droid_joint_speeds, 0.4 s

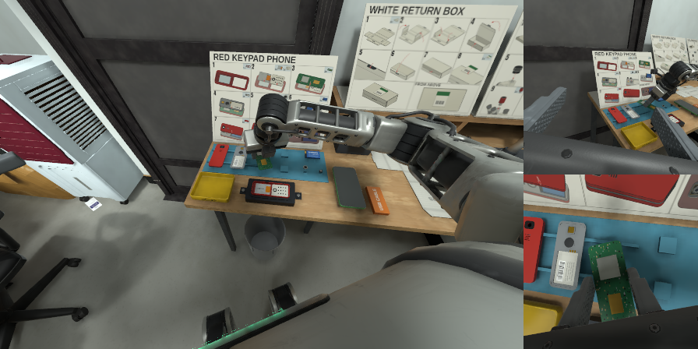R joints 63 40 -71 108 -132 88 68, 497 -158 865, 42 -4 -91, -10 -100 0, 43. L joints 7 37 30 117 -74 73 -47, 428 281 1085, 59 -80 -7, -80 -58 -13, 110. Torso joints 379. Base. Camera 113 -25 1247, 61 -21 -77, -33 -95 0

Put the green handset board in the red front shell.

[0.00, 0.22, 0.00, 0.25, 0.23, -0.19, -0.60, 0.63, 0.00, 0.00, 0.00, 0.00, 0.00, 0.00, 0.00, 0.00, 0.000, 0.000, 0.000, 0.000]
